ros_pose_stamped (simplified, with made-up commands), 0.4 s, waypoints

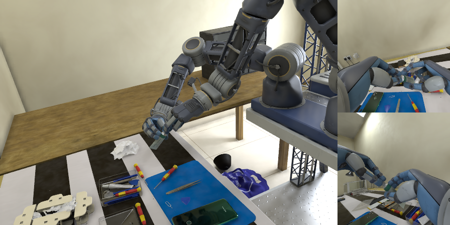R 707 -105 829, 1 98 -21, 83 11 54, 16, tips 12 25 104, 20 54 105, 5 54 105, -8 36 47. L 688 -87 856, 53 -34 -78, -80 -50 -32, 0, tips 12 -31 104, 20 -42 106, 5 -46 105, -8 -35 49. Camera 916 556 1225, -31 -85 -42, -91 39 -11
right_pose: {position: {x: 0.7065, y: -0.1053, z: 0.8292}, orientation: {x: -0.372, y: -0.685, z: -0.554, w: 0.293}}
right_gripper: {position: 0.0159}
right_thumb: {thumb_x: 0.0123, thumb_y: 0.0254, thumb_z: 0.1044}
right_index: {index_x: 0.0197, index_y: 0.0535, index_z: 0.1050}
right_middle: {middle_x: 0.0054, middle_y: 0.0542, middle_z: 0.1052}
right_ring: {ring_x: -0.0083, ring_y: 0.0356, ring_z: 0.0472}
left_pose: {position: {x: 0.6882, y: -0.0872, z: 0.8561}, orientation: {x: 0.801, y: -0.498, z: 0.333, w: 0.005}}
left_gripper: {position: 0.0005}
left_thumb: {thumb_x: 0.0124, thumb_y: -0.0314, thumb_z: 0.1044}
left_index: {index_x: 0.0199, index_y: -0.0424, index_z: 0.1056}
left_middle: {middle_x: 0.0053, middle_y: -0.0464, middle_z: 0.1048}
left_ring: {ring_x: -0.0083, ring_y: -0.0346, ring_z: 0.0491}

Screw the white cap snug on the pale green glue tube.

right_pose: {position: {x: 0.7065, y: -0.1054, z: 0.8291}, orientation: {x: -0.372, y: -0.685, z: -0.554, w: 0.293}}
right_gripper: {position: 0.0012}
right_thumb: {thumb_x: 0.0137, thumb_y: 0.0332, thumb_z: 0.1024}
right_index: {index_x: 0.0197, index_y: 0.0497, index_z: 0.1039}
right_middle: {middle_x: 0.0054, middle_y: 0.0520, middle_z: 0.1047}
right_ring: {ring_x: -0.0082, ring_y: 0.0349, ring_z: 0.0480}
left_pose: {position: {x: 0.6878, y: -0.0878, z: 0.8561}, orientation: {x: 0.525, y: -0.783, z: 0.306, w: -0.134}}
left_gripper: {position: 0.0000}
left_thumb: {thumb_x: 0.0134, thumb_y: -0.0393, thumb_z: 0.1013}
left_index: {index_x: 0.0189, index_y: -0.0424, index_z: 0.1046}
left_middle: {middle_x: 0.0053, middle_y: -0.0434, middle_z: 0.1038}
left_ring: {ring_x: -0.0083, ring_y: -0.0363, ring_z: 0.0475}
